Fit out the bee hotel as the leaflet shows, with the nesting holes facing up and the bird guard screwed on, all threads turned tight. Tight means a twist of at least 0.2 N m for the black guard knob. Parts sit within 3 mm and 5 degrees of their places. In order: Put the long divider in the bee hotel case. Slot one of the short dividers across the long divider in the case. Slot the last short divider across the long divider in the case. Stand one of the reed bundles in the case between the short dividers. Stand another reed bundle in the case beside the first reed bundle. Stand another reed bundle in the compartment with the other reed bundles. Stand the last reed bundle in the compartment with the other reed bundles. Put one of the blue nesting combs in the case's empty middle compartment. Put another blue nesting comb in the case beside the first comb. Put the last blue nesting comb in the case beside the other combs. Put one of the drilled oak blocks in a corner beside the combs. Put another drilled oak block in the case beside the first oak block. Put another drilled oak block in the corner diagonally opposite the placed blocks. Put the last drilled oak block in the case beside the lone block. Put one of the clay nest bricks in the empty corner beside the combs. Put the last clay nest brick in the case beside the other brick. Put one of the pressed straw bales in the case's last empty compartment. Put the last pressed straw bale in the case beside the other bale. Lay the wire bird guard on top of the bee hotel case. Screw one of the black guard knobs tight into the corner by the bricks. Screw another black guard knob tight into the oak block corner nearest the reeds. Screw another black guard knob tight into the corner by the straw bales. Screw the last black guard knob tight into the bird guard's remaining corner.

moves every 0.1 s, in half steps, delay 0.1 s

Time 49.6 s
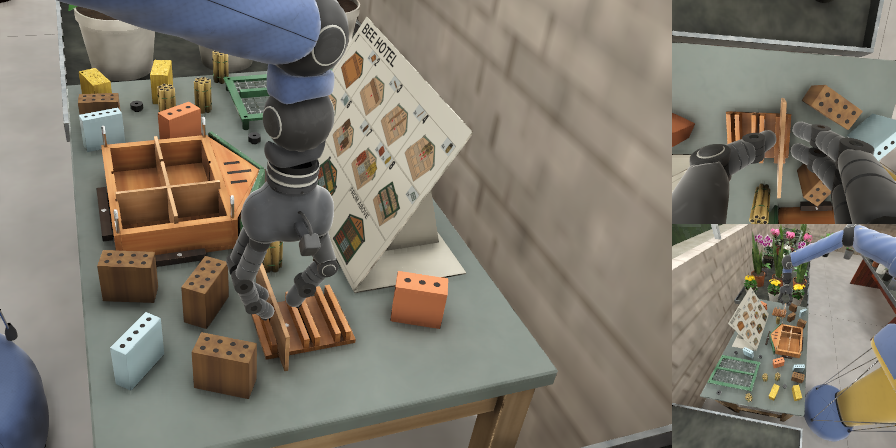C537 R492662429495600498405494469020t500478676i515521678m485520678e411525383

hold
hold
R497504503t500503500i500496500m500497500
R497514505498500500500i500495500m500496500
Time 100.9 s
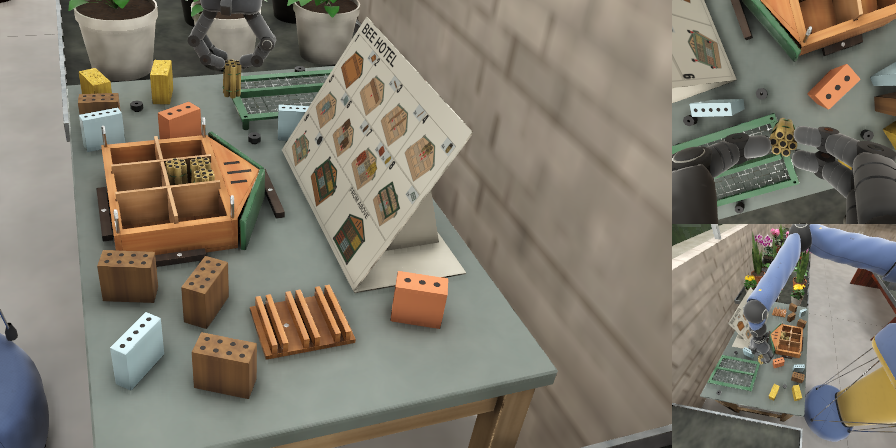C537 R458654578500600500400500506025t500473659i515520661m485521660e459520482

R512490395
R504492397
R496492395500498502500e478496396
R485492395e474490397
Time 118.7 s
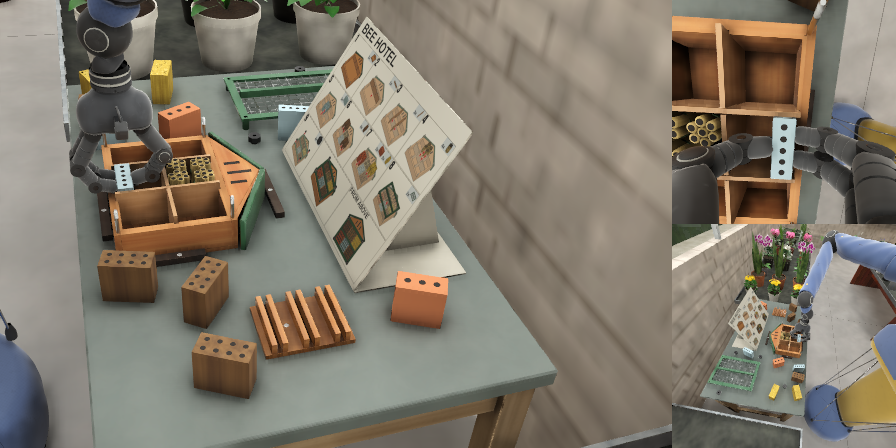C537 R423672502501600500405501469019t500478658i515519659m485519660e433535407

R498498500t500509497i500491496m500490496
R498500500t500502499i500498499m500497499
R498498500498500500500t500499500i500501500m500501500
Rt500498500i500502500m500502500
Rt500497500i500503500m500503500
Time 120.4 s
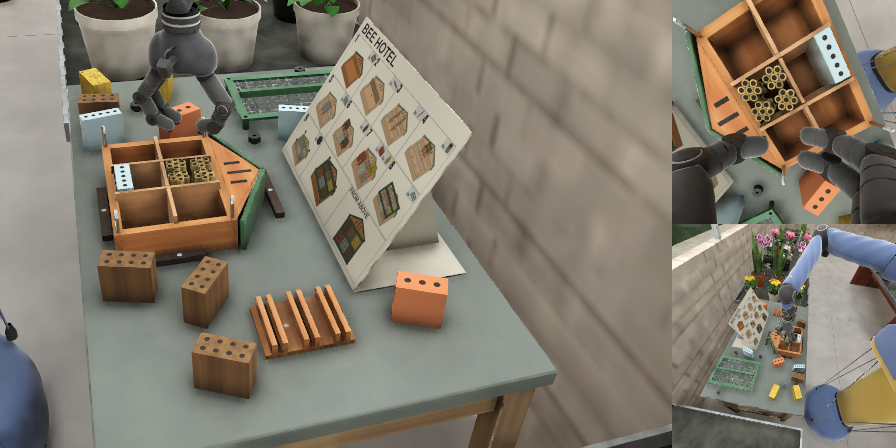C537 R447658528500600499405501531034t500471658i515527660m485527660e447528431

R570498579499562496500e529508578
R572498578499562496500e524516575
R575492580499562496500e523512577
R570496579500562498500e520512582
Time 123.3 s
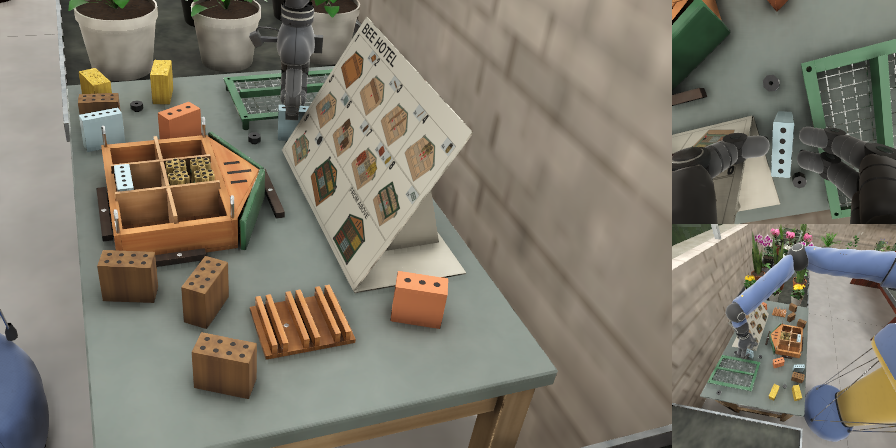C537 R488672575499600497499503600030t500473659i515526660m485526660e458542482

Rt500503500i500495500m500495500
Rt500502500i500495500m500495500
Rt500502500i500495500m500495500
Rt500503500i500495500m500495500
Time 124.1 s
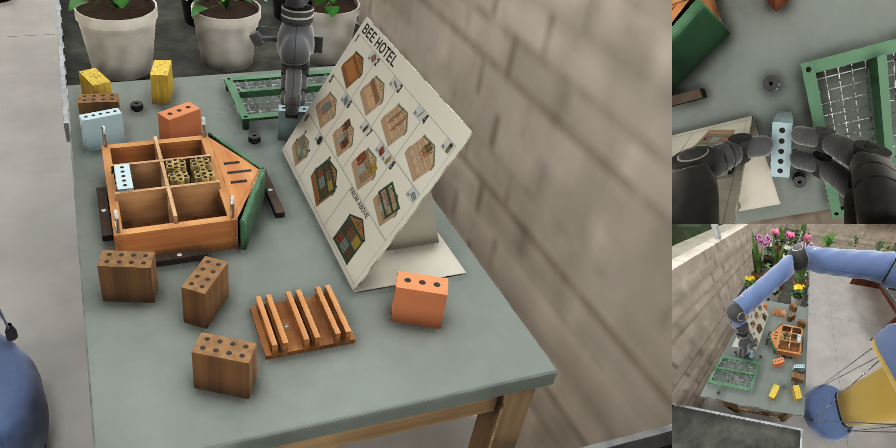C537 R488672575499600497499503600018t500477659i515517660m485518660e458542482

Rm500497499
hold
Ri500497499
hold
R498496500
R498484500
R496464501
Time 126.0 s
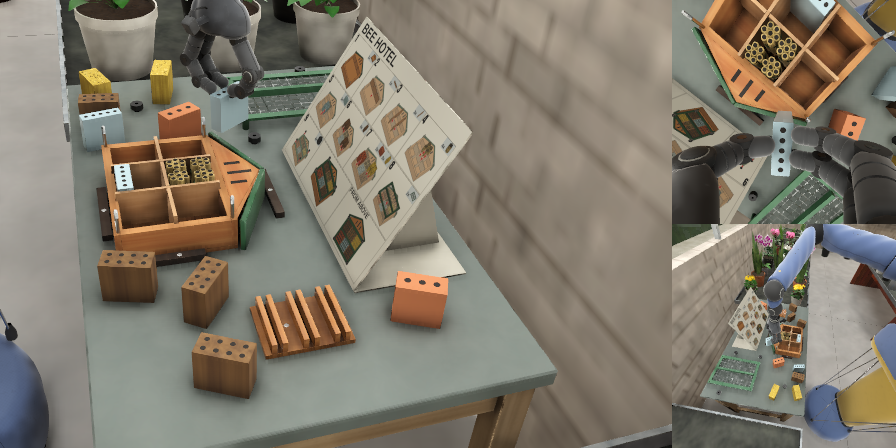C537 R458648540505600497415505552017t500478659i515517660m485517660e452519446

R428498415498438502500e464500408
R433496416500438500500t500511494i500491496m500491496e457504405
R428502413498438500500e449522398
R431498417500440502500t500512493i500490495e443520398
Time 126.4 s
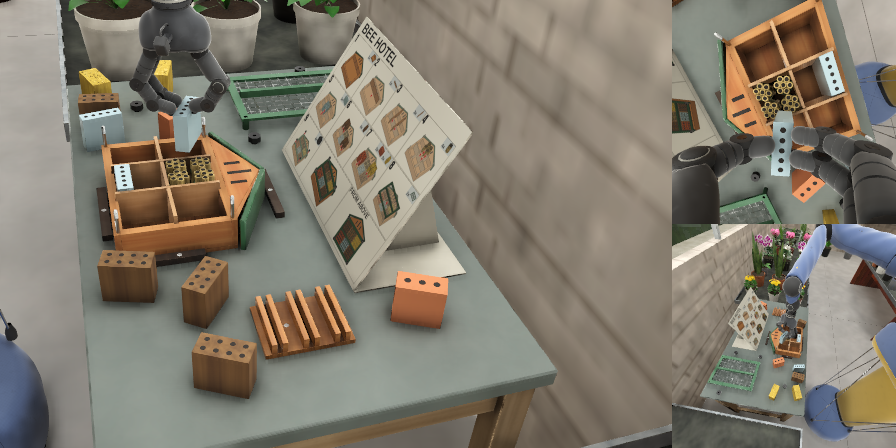C537 R443649521506600499400506507017t500478659i515517660m485517660e444518426

R438496423500448502500
R444500432500460500500t500513492i500489494m500490495
R456506450498474500500
R474512473498488500500t500514492m500489495
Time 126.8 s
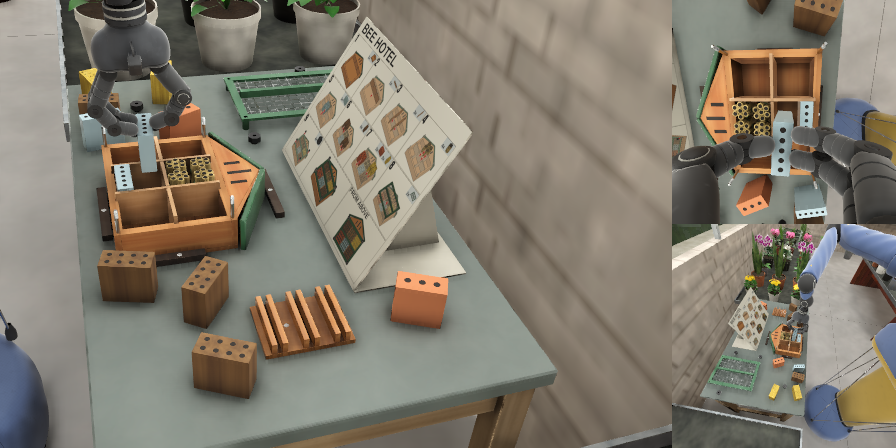C537 R431649505506600501404506473017t500478660i515517660m485517660e433521406

R490512490498496500500
R497506497t500515491i500488494
R498500500
R496496501t500516490i500487493m500488494
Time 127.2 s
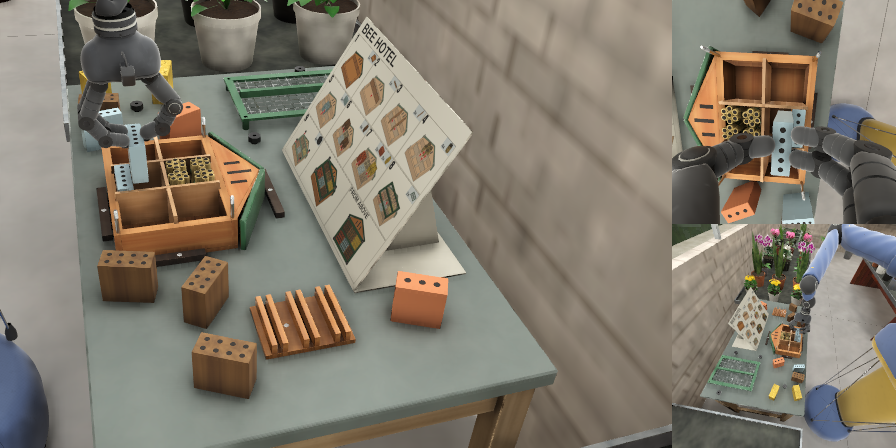C537 R429651503505600501405505469017t500478660i515517660m485517661e430523403

hold
hold
Rt500518489i500486492m500487493
R500498500502500502500
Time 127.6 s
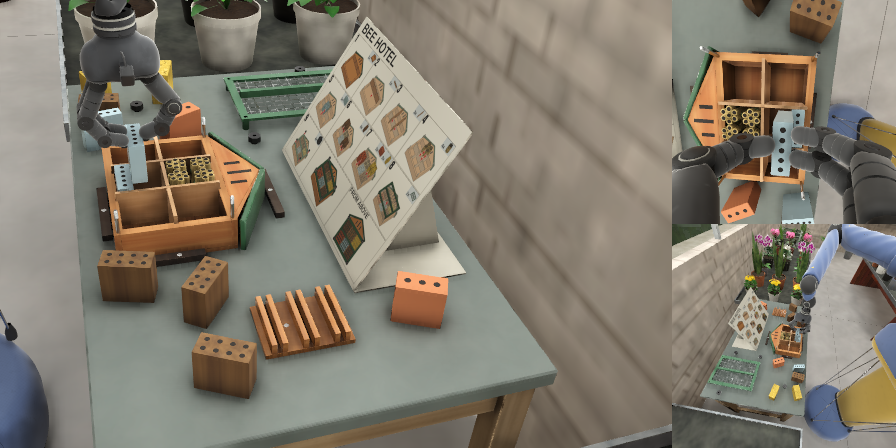C537 R429651503505600501405505469017t500478660i515517660m485517661e430523403

R502500500505498503500
R500504500
R498506500
R496504501
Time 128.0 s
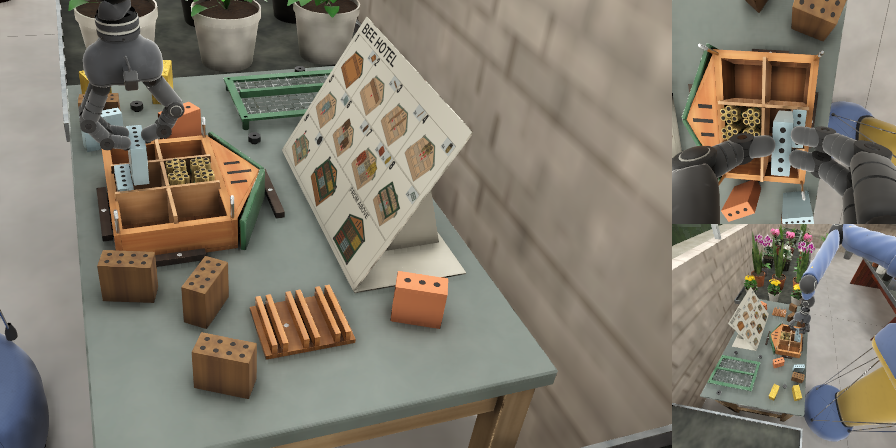C537 R430652502504600503405504469017t500478660i515517660m485517661e429523401

R494500501
R494502501
R494506501
R496508501
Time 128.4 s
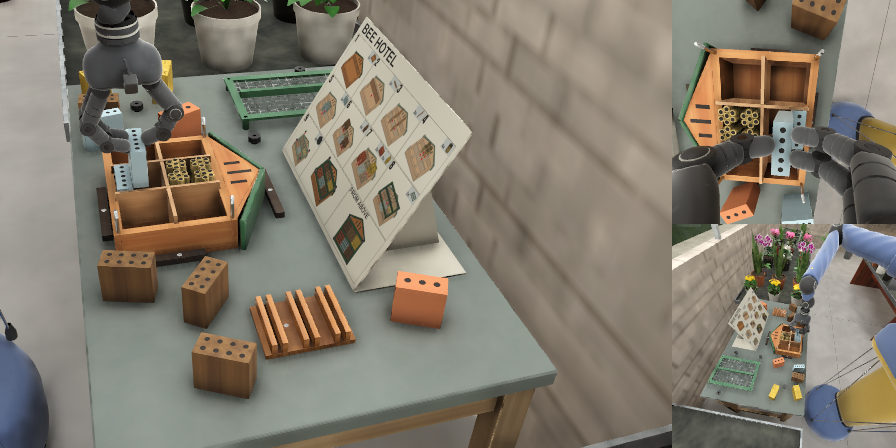C537 R429653502504600503405504469017t500478660i515517660m485517661e429524401

R498508500
R498508500
R498508500
R498508500
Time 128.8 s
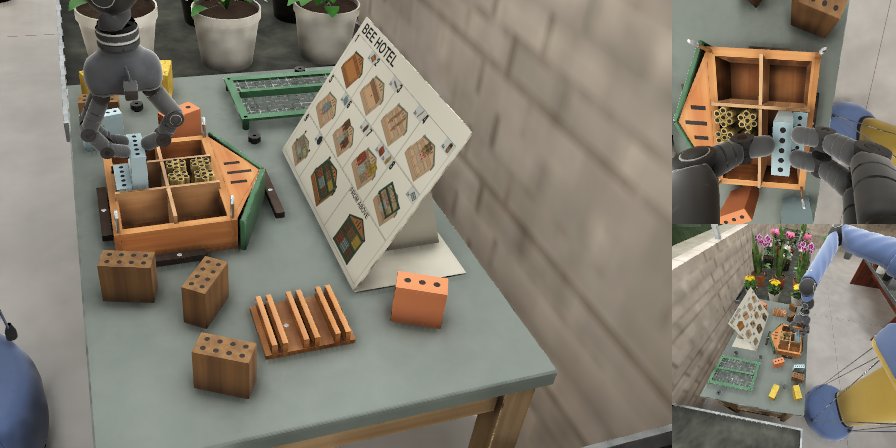C537 R429656502504600503405504469017t500478660i515517660m485517661e429525401

R496510501
R496510501e500500498
R496508501
R498506500
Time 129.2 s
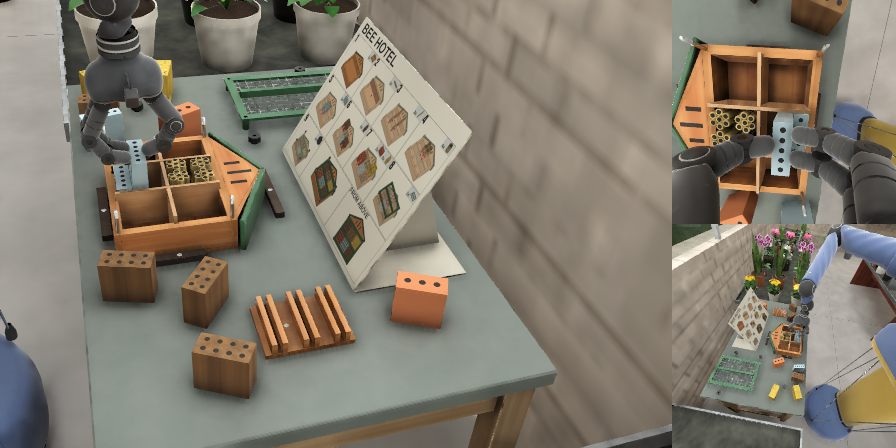C537 R429659502504600503405504469017t500478660i515517660m485517661e430526402

R498508500
R496508501
R496508501
R496508501
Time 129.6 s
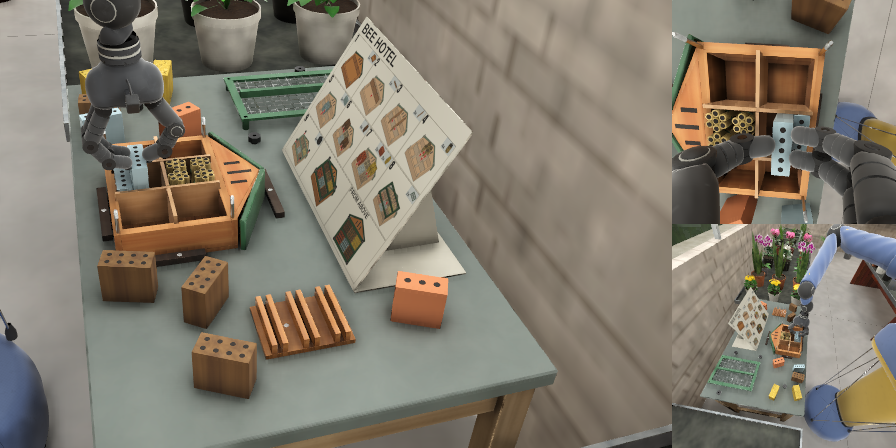C537 R429661502504600503405504469017t500478660i515517660m485517661e430526403

R498508500
R498508500
R498508500
R498508500
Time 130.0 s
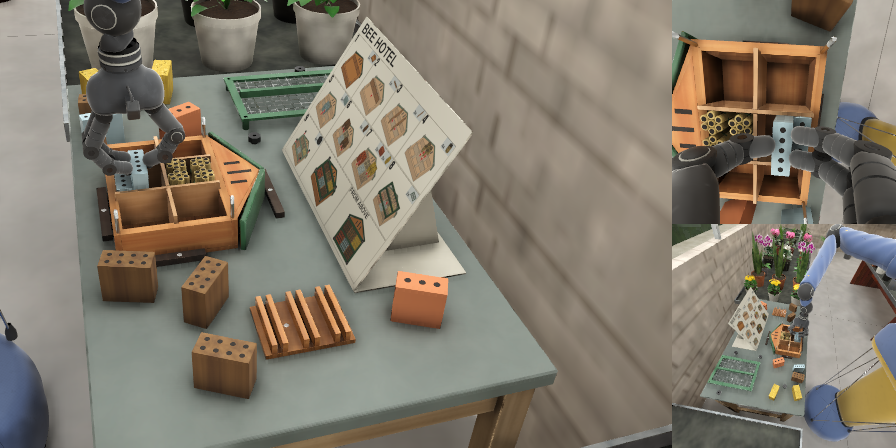C537 R429663502504600503405504469017t500478660i515517660m485517661e430527403

R498508500
R496510501
R496510501
R496508501500500498500
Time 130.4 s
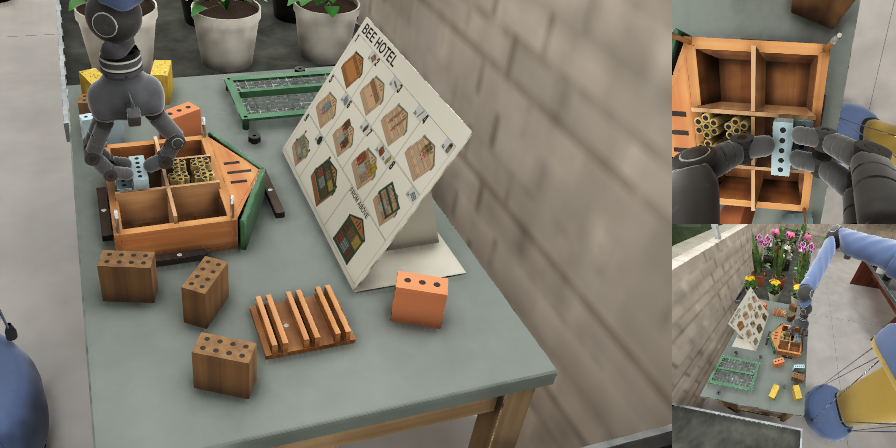C537 R429666502504600503405504469017t500478660i515517660m485517661e431529404

hold
hold
R498498500
hold
Rt500516490i500487494m500488495
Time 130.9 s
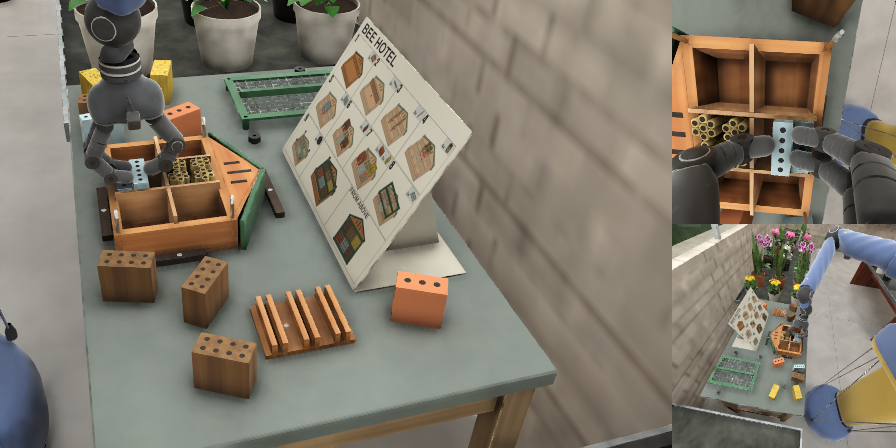C537 R429667502504600503405505469017t500478660i515517660m485517661e431529404

Rt500508496i500494498m500495498
R496498501t500499500i500501500m500501500
Rt500498500i500502500m500502500
Rt500496500i500504500m500503500
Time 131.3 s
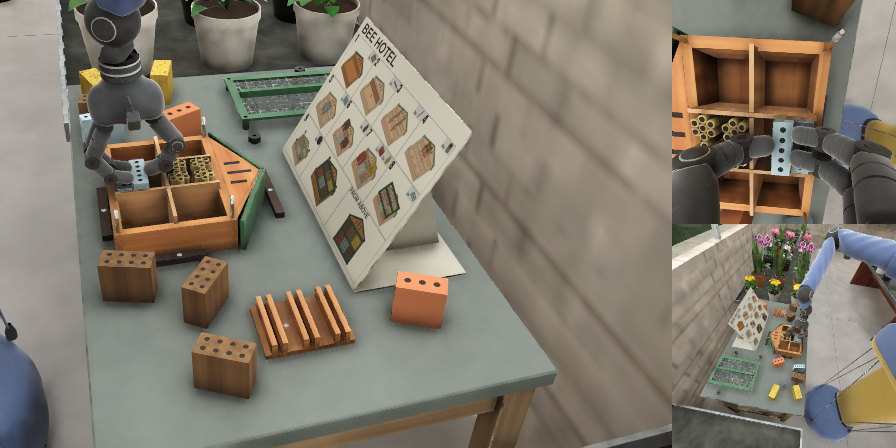C537 R429667502504600502405505469017t500478660i515517661m485517661e431530404

R498496502t500494500i500506500m500507500
R498494502t500493499i500509499m500509499
R493482508500496500500t500496499
R489468517500492500500i500504500
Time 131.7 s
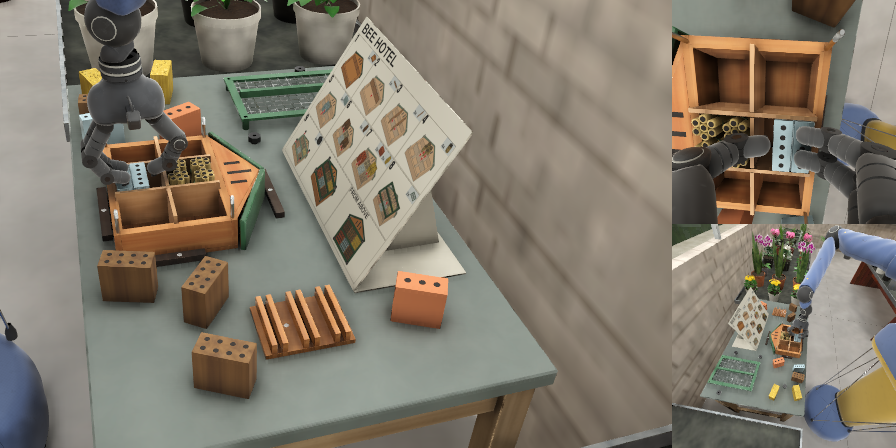C537 R429667502504600502405505468031t500471659i515524660m485525660e431529404

R481464533500478500500
R474472549498460500500e531486540
R470480558498446500500t500501500e537490556
R468486562498440500500e539494557
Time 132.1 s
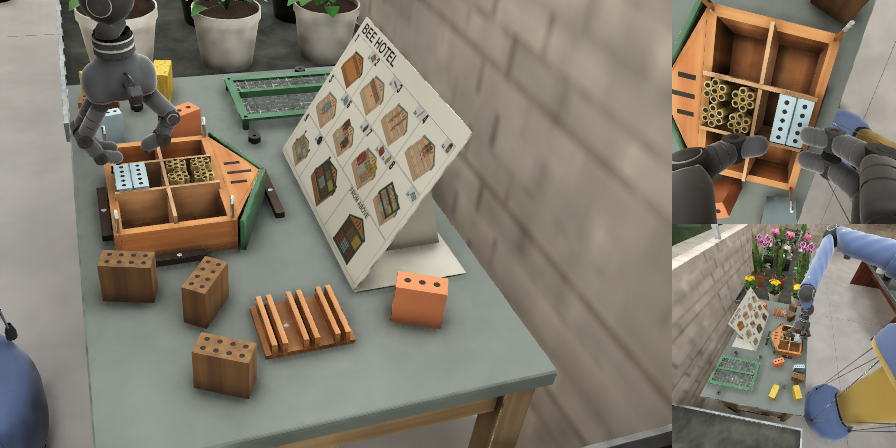C537 R425661510504600503415505448034t500471659i515527660m485527660e435527409

R466490561500440500500e533500556
R466492561500438500500e535498558
R466494559500438502500
R466496561500438502500
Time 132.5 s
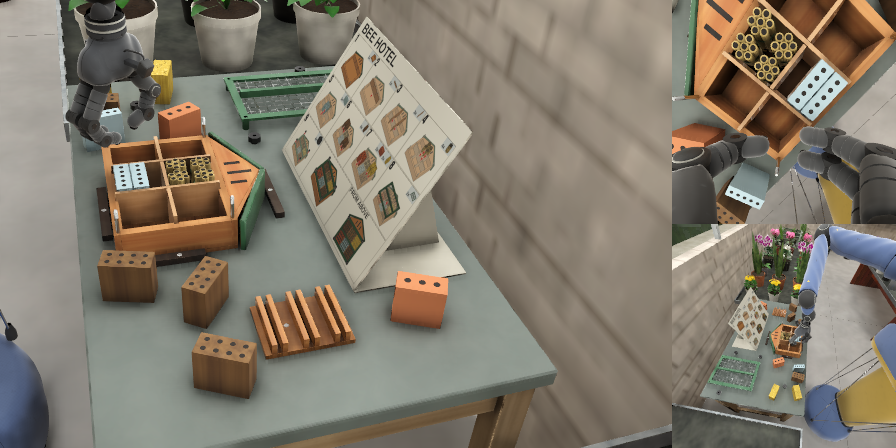C537 R418659523502600504447504415033t500471659i515527660m485527660e444526424

R466500561500440500500
R468498562500440500500e528504572
R466500561500438500500e527498576
R466502561500438500500
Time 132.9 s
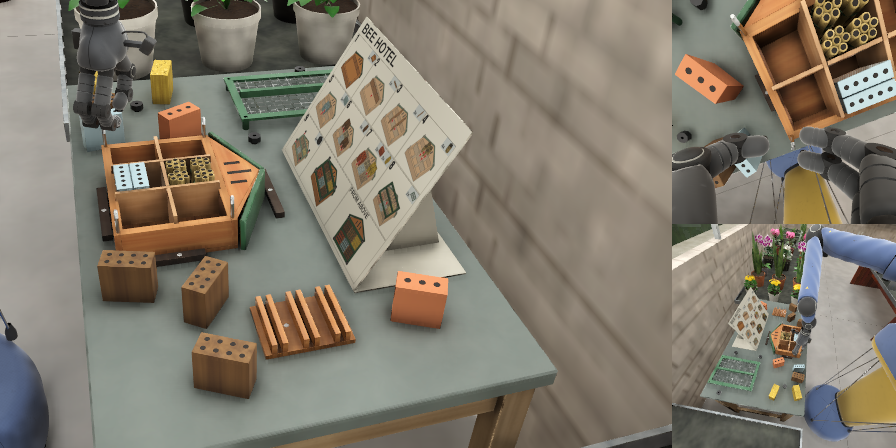C537 R411659536500600504491504400033t500471659i515527660m485527660e451527441

R466504561500440500500
R466506561500440500500
R467512556500446500500
R470522551500456500500
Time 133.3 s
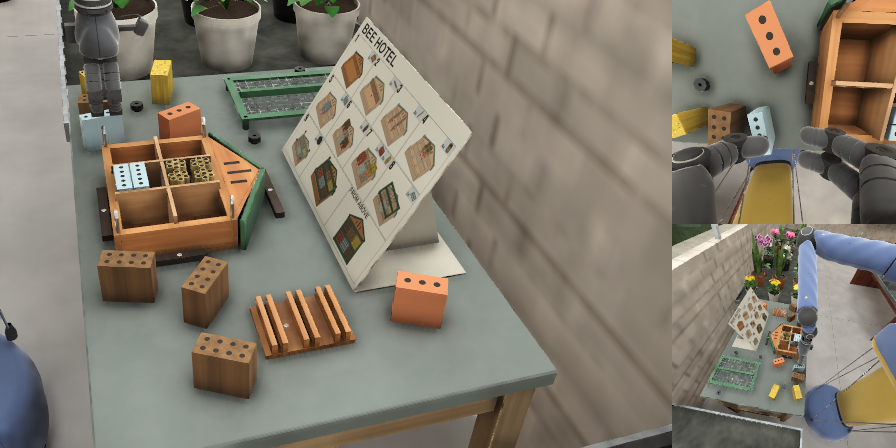C537 R404661549499600503535503407033t500471659i515527660m485527660e456528461

R479528537500472500500
R487530517502488500500e500520518
R495520503502496500500e499512496
R498506500
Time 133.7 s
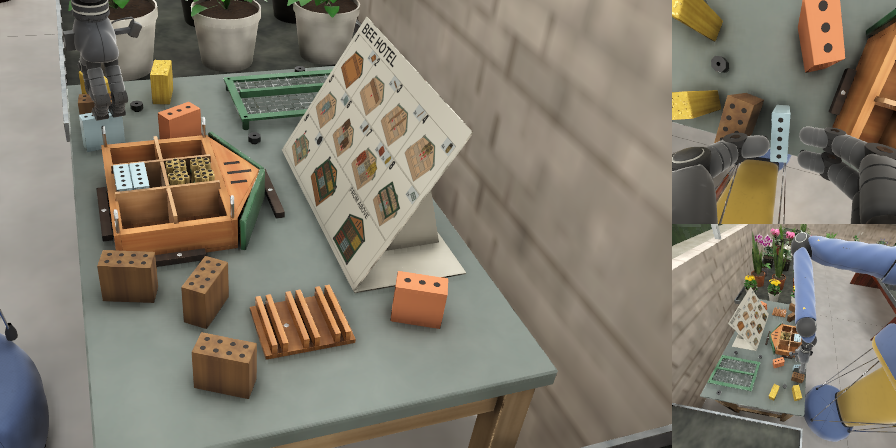C537 R401668555498600502552503414033t500471659i515527660m485527660e458533473

hold
hold
R497498503
R495500503
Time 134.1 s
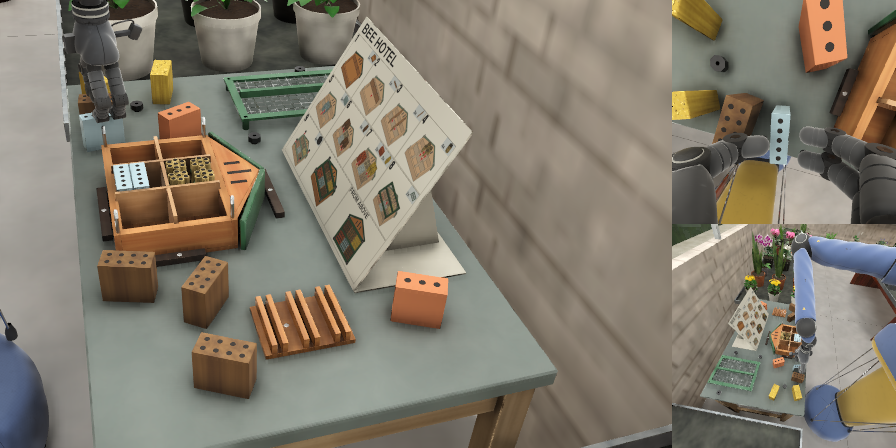C537 R401668555498600503552503415033t500471659i515527660m485527660e458533473

R493504504
R493506506500502498500
R493508506
R493508504502500498500
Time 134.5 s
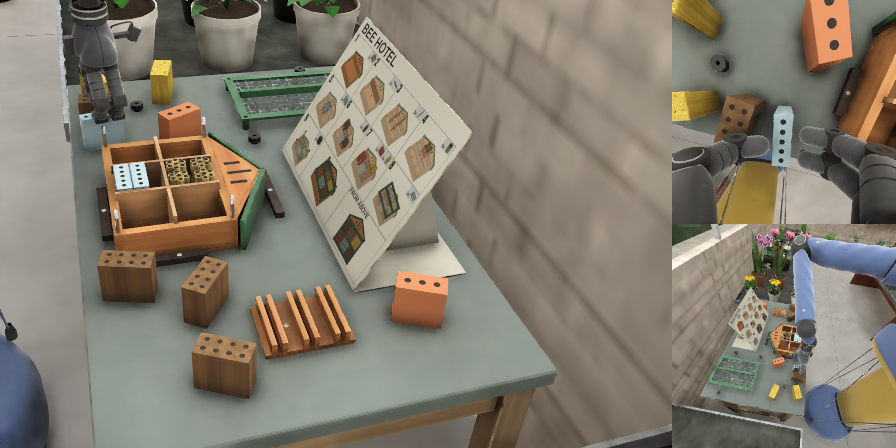C537 R400669556499600503551503414033t500471659i515527660m485527660e458534474

R494508501
R496508499
R498504500
hold
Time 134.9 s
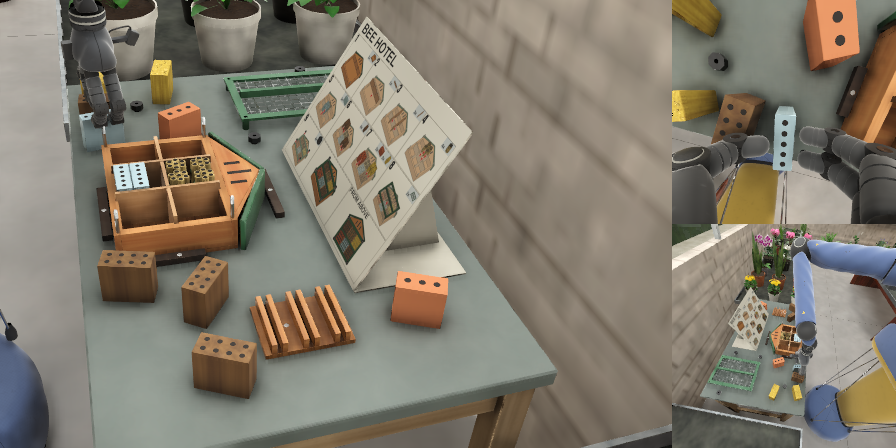C537 R400672556499600504551503414033t500471659i515527660m485527660e458536475

hold
Rt500501500i500499500m500499500
Rt500505500i500495500m500495500
hold
Rt500504500i500495500m500495500
Rt500503500i500495500m500495500
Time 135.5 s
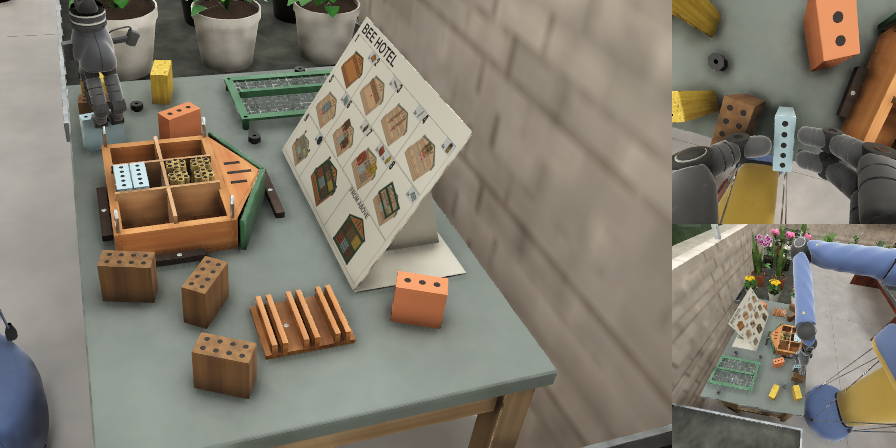C537 R400672556499600504551503414026t500475659i515524660m485524660e458537475

Ri500495500m500495500
Rt500503500i500495500m500495500
Rt500503500i500495500m500495500
Rt500499500i500499500m500499500
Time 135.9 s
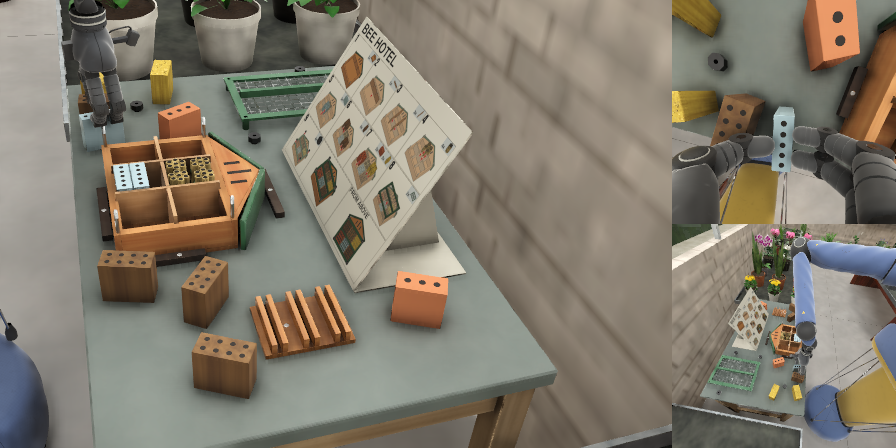C537 R400671556499600504551503414019t500478659i515518660m485519660e458537475

Rt500502498i500498499m500498499
Rt500504497i500497498m500497498
hold
Rm500498499
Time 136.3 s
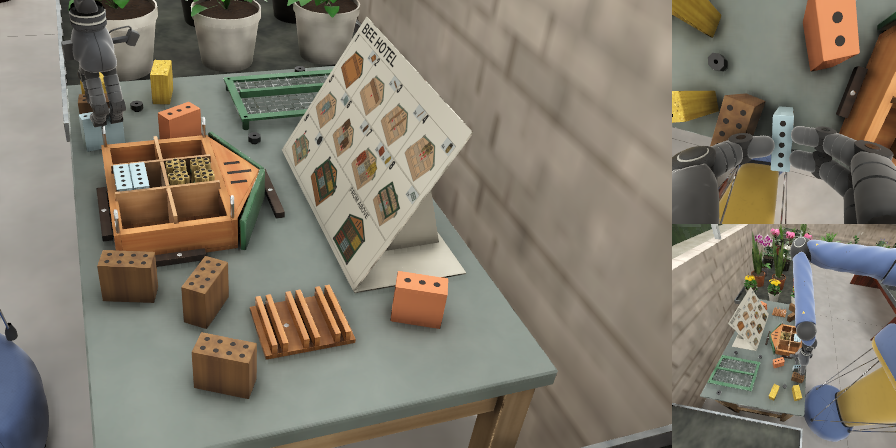C537 R400671556499600504551503414018t500477659i515517660m485518660e458537475

Rt500505498i500497499
Rm500497499
hold
R496498501t500506497i500496498m500496499
R496496501
R496482501t500507496i500494498m500495498
R498462500
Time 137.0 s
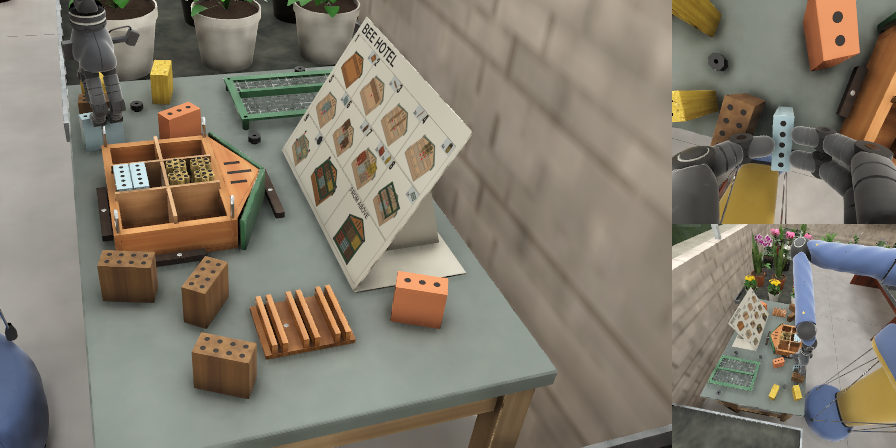C537 R400671556499600504551503414017t500478659i515517660m485517660e458536475

R500444498500510500500t500508496m500494498
R501432494500522500500
R507426486498534500500t500509496i500493497m500493497e499446467
R513428477498546500500t500510495i500492496e496444454
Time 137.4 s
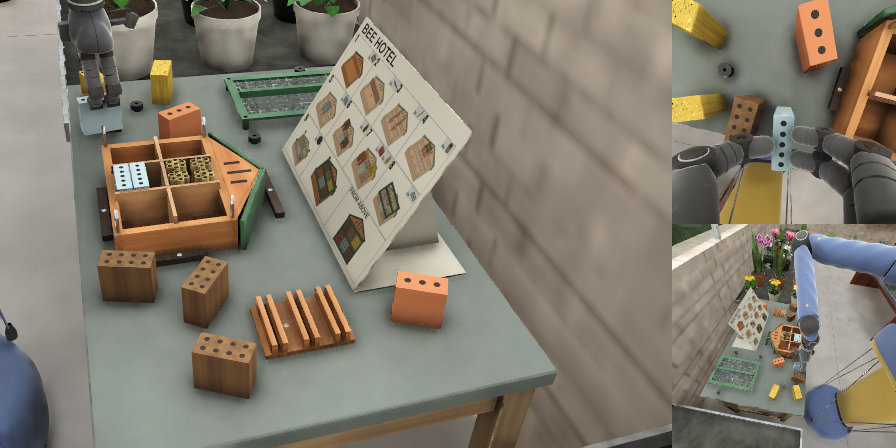C537 R400661555500600504544504411017t500478659i515517661m485517660e458529472

R521436467500556500500e490454433
R528448457500560500500t500511494i500491496m500492496e484466417
R531460446500560500500e478476409
R537464445500560500500t500512493i500490495m500491495e475476401
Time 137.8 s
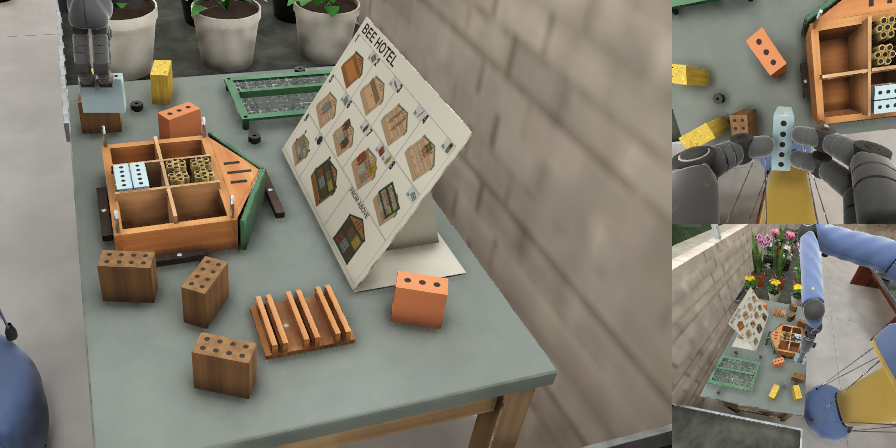C537 R405648548501600504507504400017t500478659i515517661m485517661e456520460

R538478441500560500500e470488400
R538486441500558500500e468494407
R538496441500558500500t500513493i500489495m500490495e464500410
R540496440500560500500e462500408
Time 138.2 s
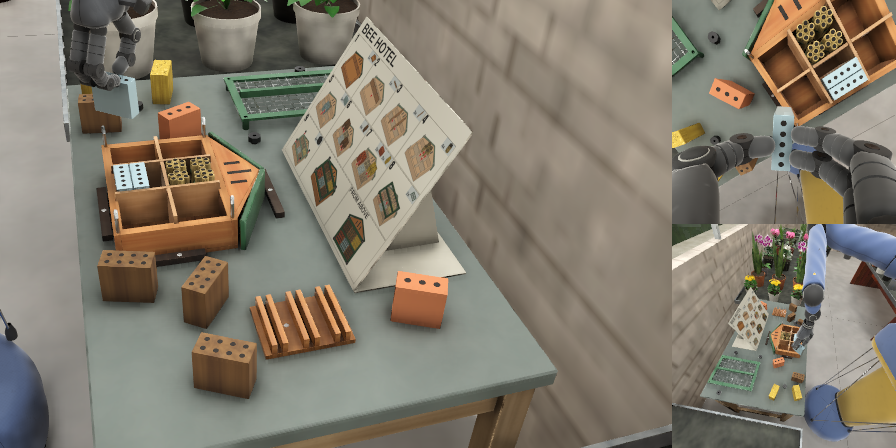C537 R414643535502600504463505407017t500478659i515517661m485517660e450516440

R540498438500560498500t500514492i500488494m500489494
R540498438500560498500
R538506439500558498500t500515492m500488494
R540506440500556498500
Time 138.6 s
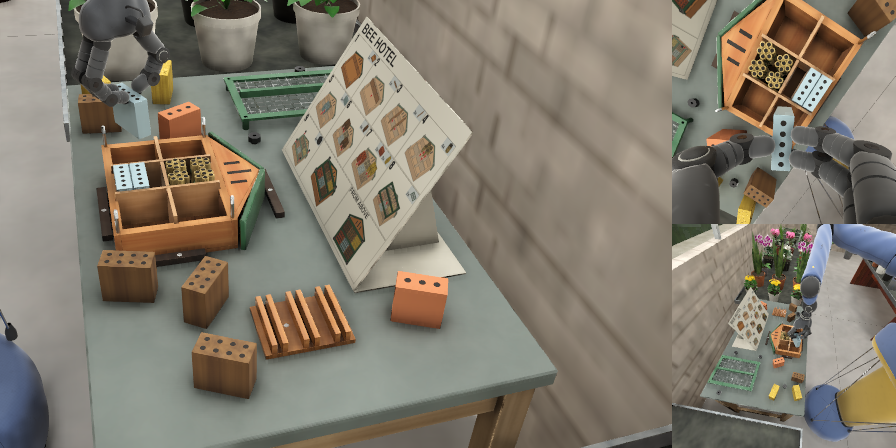C537 R424643521504600503426505433017t500478659i515517661m485517660e442516421

R539514443500550498500t500516490i500487493
R532522448500538498500e467508450
R523526462498524498500t500517490i500486493m500487493e479508470
R509526484
